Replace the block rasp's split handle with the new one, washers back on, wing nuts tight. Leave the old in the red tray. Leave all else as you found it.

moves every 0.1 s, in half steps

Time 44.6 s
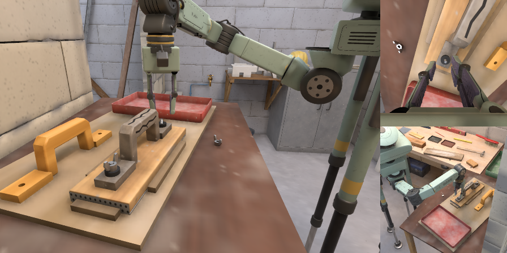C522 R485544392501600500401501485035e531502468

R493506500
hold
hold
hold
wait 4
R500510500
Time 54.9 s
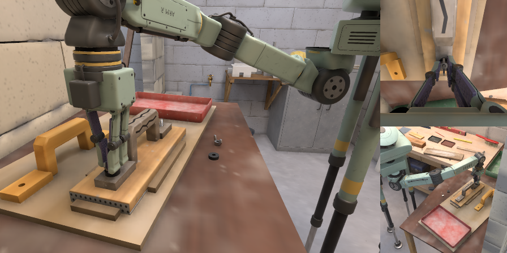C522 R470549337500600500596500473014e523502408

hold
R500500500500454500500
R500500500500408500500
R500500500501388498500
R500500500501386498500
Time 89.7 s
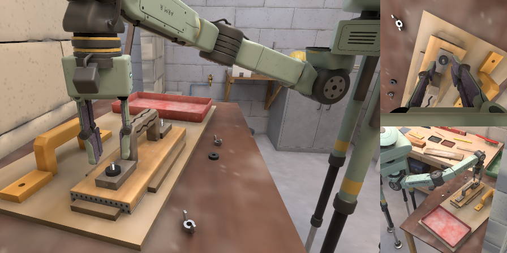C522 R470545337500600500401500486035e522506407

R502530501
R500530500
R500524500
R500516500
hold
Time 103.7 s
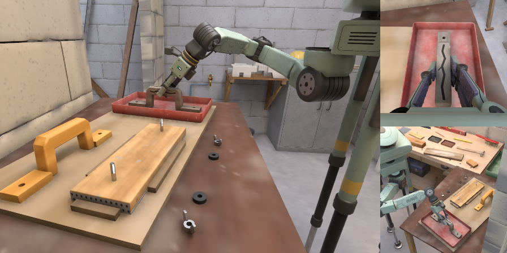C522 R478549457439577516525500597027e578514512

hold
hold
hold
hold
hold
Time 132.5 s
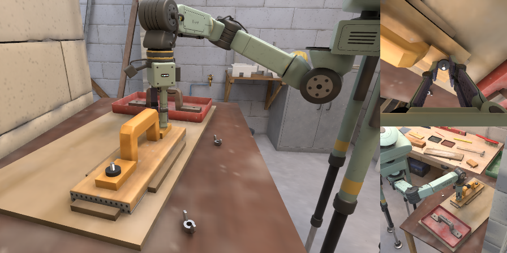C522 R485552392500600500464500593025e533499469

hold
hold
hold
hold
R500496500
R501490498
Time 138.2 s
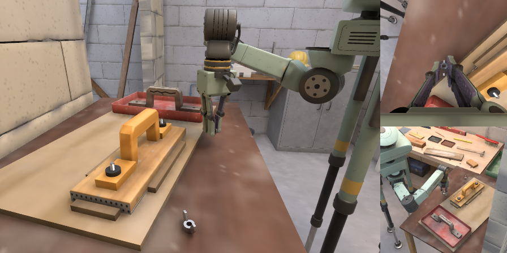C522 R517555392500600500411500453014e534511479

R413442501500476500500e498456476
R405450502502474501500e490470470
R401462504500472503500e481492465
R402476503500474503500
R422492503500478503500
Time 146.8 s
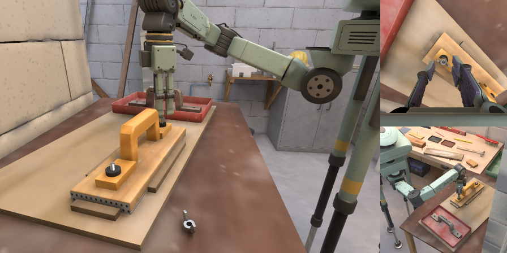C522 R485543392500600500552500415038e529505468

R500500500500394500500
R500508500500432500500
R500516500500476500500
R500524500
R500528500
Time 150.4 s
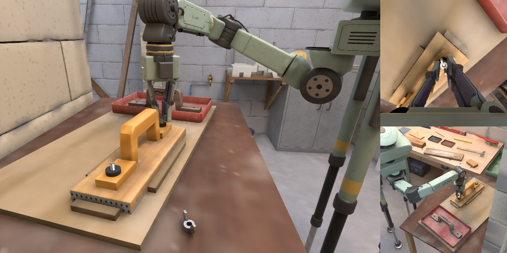C522 R485549392500600500595500532014e533499468

R500500500500608500510
R500498500500572500506
R500498500500534500500
R499500502
hold
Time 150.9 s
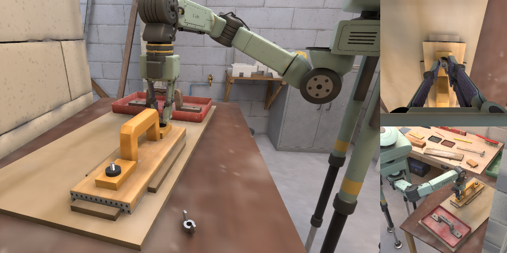C522 R485549392500600500597500477020e534496468

hold
hold
hold
R500478500500484500518
R500462500500462500500
R501468498500430500500e491512495
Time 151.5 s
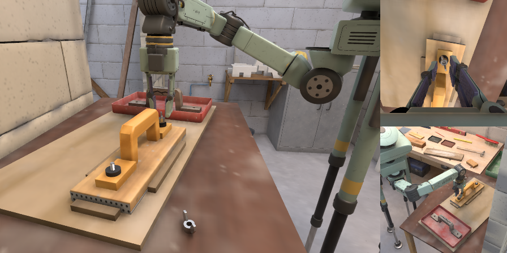C522 R485544392500600500600500496031e534495467

R501490498501404498500e486528499
R498500499500392500500e484534501
R500500500500388500500
R500500500500388500500
R500502500500384500500
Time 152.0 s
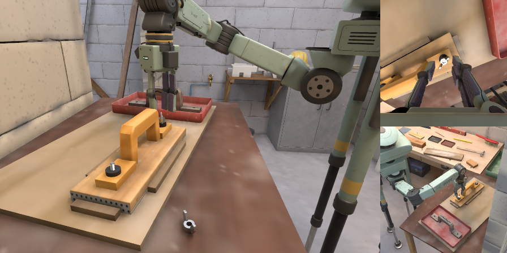C522 R485543392500600500557500582038e530503467

R500502500500386500500
R500500500502390501500e497504498
R501500498500388500500
R501500498500386500500
R500500500500386500500e502496501
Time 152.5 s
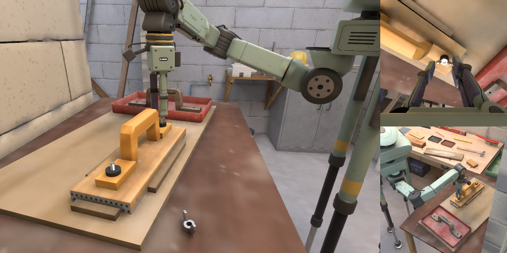C522 R485543392500600500459500591038e529507467

R499500502500388500500
R502498501500390500500e502498501
R500502500500388500500e504492501
R500502503500388500500
R502498501500388500500e497506500
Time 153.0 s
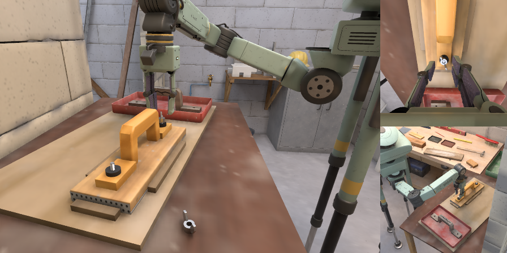C522 R485543392500600500401500513038e529506467

R500500500500388500500e503494502
R500500500500388500500
R500500500500388500500e502498501
R500500500500384500500e501496498
R500500500500388500500
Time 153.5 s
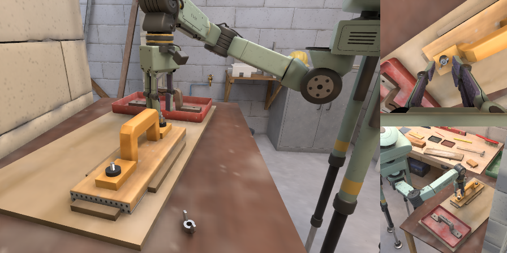C522 R485543392500600500437500422038e529505468

R500500500500388500500e498502499
R500500500500386500500e500494497
R499500502500388500500
R500500500500388500500e501494498
R498500499500386500500
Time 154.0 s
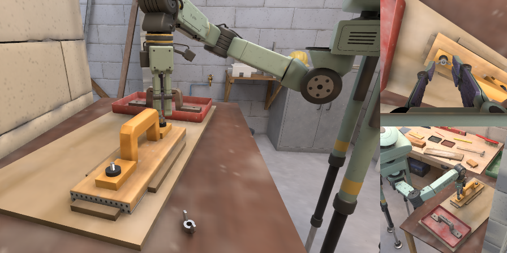C522 R485543392500600500524500403038e529506467

R500498500502386501500
R500502500500396500500
R499510502500432500500
R500516500500472500500
R500522500
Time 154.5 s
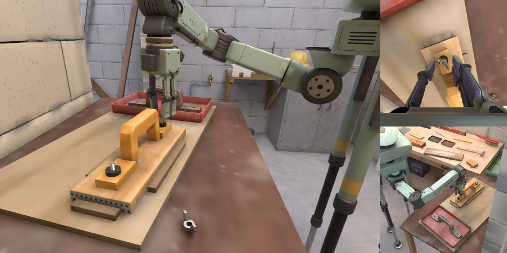C522 R485545392500600500582500443038e528510467

R500526500
R500518500
hold
hold
R500500500500548500462e506484502
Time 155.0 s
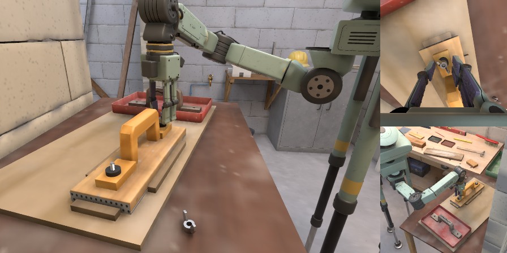C522 R485548392500600500580500440038e528512468

R500502500500594500500
R500500500500614500500
R500500500500616500500
R500500503500616500500
R500498503500616500500
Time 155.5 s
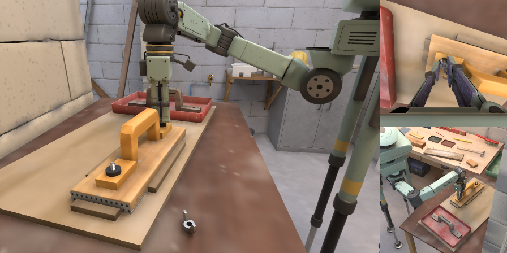C522 R485549393500600500491500400015e530505469

R501498498499614502500
R501498498500618500500
R501498498500616500500
R500498497500614500500e504490498
R500498497499616502500
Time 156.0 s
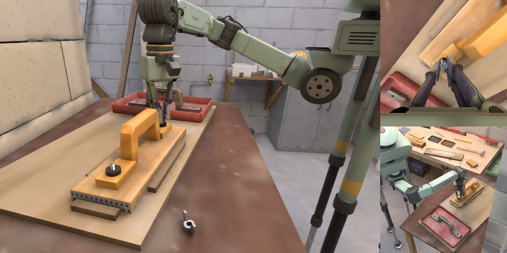C522 R485549393500600500409501458014e532499468

R500498497499616502500e497504500
R500498497499618502500
R500498497499614502500e497504500
R500498497500616500500e498504499
R500498497500618500500e500502500
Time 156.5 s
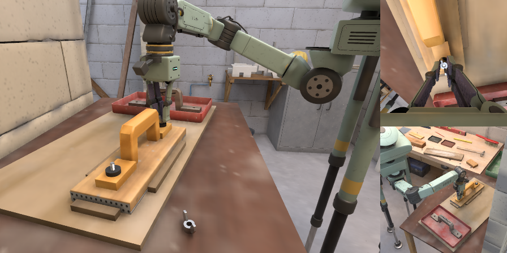C522 R485549392501600500418501558014e532499468

R500498497500618503500e498502499
R498498499502616501500
R498498499500614500500e498502499
R498498499500616500500e500500500
R498498499500614500500e498504499
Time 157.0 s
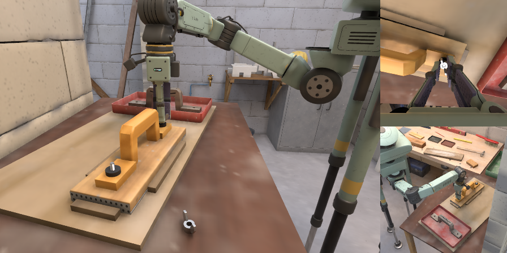C522 R485549392500600500509500600014e532499468

R500498500500614500500e498502499
R500498500500618500500e501496498
R500498500500614500500e498502499
R500498500500614500500
R500498500500614500500e501494498
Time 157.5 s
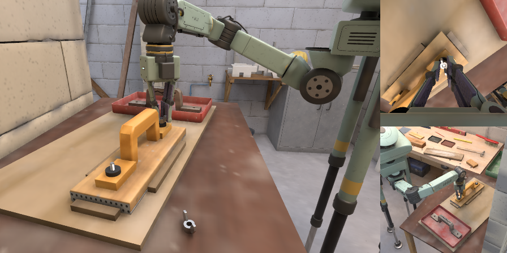C522 R485549392500600500591500542014e533499468

R500498500500616500500e498500499
R500498500500608500510
R500498500500576500506
R500498500500534500500
hold
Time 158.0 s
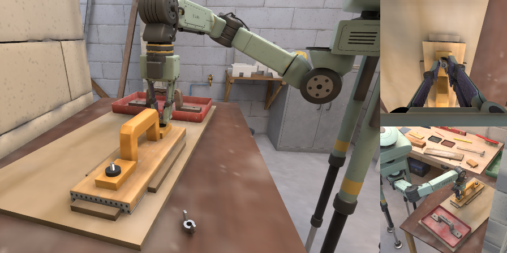C522 R485549392500600500597500478020e534496468

hold
hold
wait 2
R500480500500484500518
R500462500500462500500
R500468500500430500500
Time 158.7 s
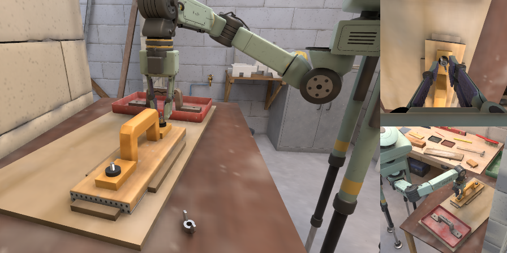C522 R484545392500600500600500490026e534496468

R500490500501404498500e486528499
R500502500501390498500e482538501
R501502498500386500500
R501500498500386500500
R500500500500386500500
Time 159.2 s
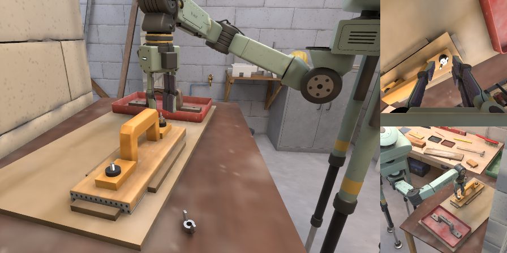C522 R485544392500600500566500575038e530503467

R498500499500388500500
R500502500500386500500e498504499
R501500498500388500500
R502498501500388500500e500504503
R500500500500386500500e503494502
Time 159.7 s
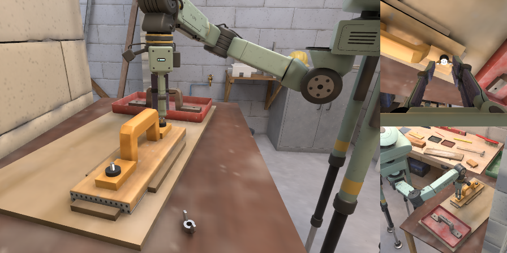C522 R485543392500600500470500595038e529506467

R500500500500386500500
R500500500500388500500e497508500
R500500500500388500500e503498502
R502500501500390500500
R502500501500388500500e502496501
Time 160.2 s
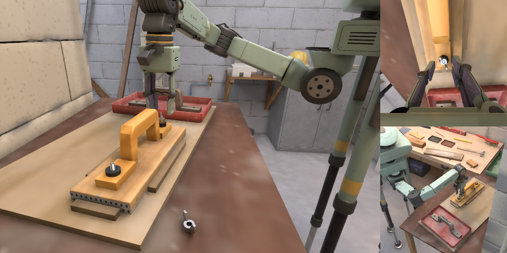C522 R485543392500600500403500524038e529506467

R500500500500386500500e503494502
R499500502500386500500
R500500500500386500500e498502499
R500500500500386500500e500496497
R500500500500388500500
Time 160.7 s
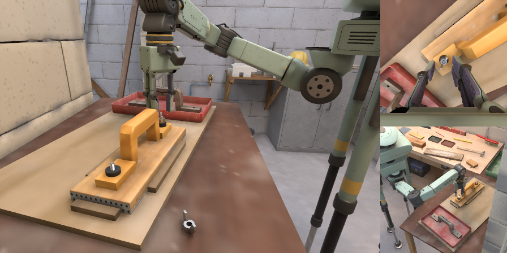C522 R485544392500600500429500429038e529505468

R500500500500386500500e498502499
R499502502500386500500e501494498
R499500502500388500500
R500500500500390500500e501494498
R500500500500388500500
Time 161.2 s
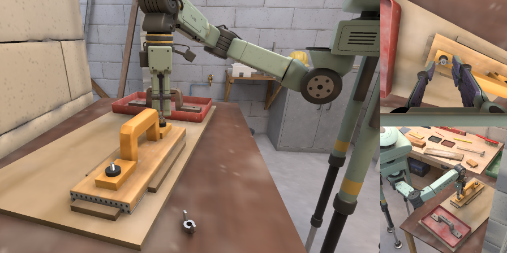C522 R485544392500600500524500403038e529506468

R500500500502386501500e495506496
R498502499500396500500
R500508500500432500500
R500516500
R500522500
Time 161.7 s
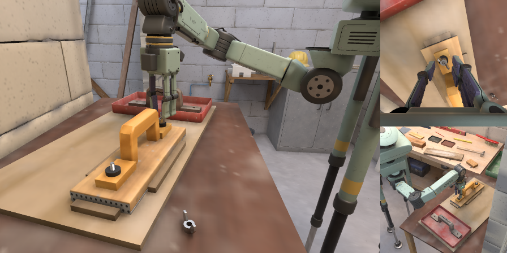C522 R485545392500600500582500443038e528509468

R500526500
R500518500
hold
hold
R500500500
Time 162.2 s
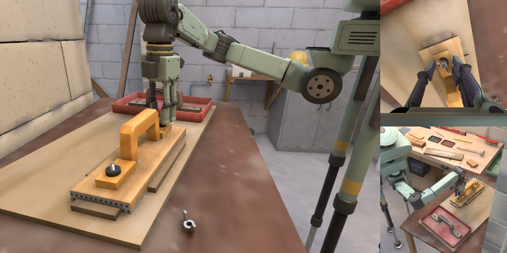C522 R485549392500600500582500442038e528511468

R500500500500506500462
R500500500500546500500
R500500500500588500500
R500500500500612500500
R500500503500616500500
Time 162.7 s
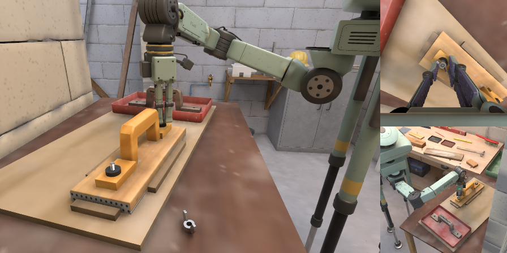C522 R485549392500600500532500405019e529508468

R499500504500616500500
R500498500500616500500
R501498498500616500500
R501498498500616500500
R501498498500616500500
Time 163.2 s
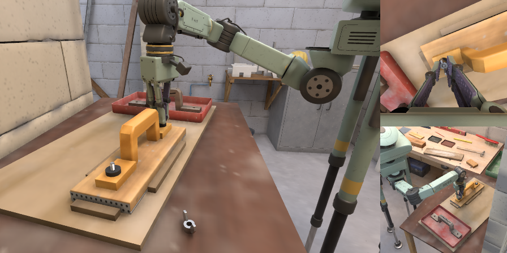C522 R485549393500600500434500425014e532501468

R501498498500616500500e504490501
R501498498500616500500
R501498498499616502500e499506502
R501498498499614502500
R500498500499616502500e499504502
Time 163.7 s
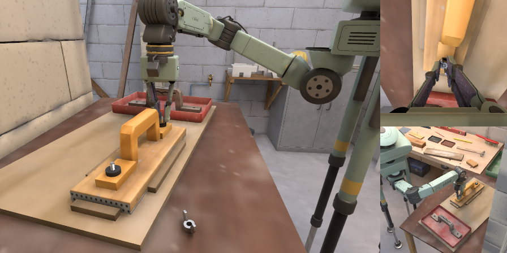C522 R485549392500600500402500519014e532499468

R498498499500616500500e497504500
R498498499500614500500
R498498499502616501500e501498498
R500498500502618501500
R500498500502614501500e500500500
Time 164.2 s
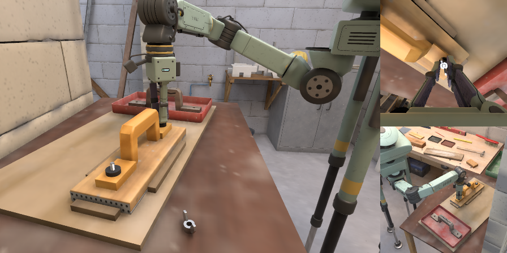C522 R485549392501600500467500594014e533498468

R500498500502614501500e498502499
R500498500502618501500e500498497
R500498500502616501500e498500499
R500498500502614501500
R500498500501616498500e497502498
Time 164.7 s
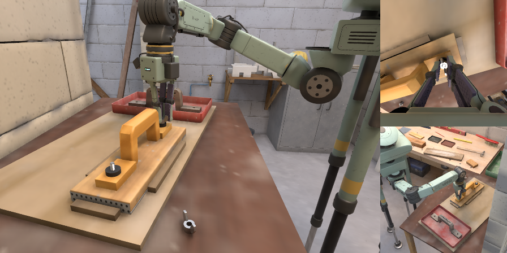C522 R485549392500600500566500575014e533498469

R500498500501614498500e498502496
R500498500501614498500e502492497
R500498500501614498500e500498497
R500498500501608498510
R500498500500572500506
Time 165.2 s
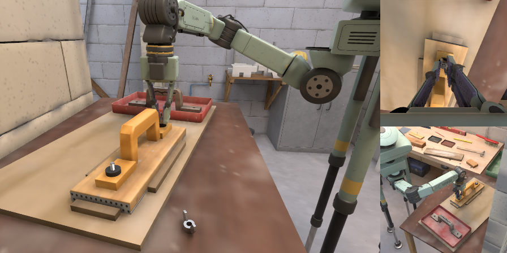C522 R485549392500600500600500494014e533498468

R500498500500536500500
hold
hold
hold
hold
hold
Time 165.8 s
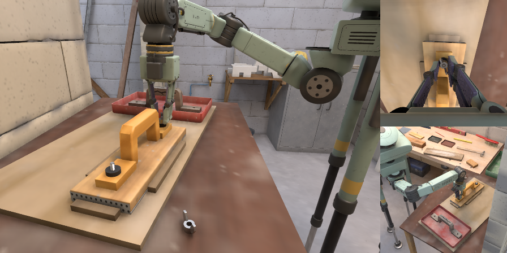C522 R485549392500600500598500478020e534496468

R500480500500484500518e497504498
R500464500501464498500
R500470500500434500500
R500488500500412500500
R500500500500402500500
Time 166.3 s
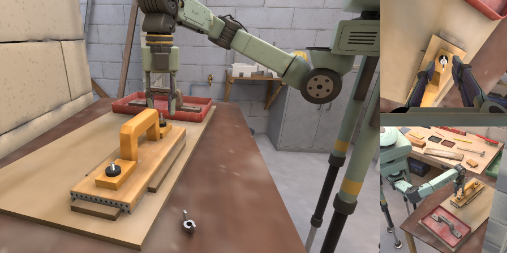C522 R485544392500600500598500521038e532498468

R500502497500398500500
R500502500500396500500
R500500500500398500500e485530496
R500500500500396500500
R501500498500398500500
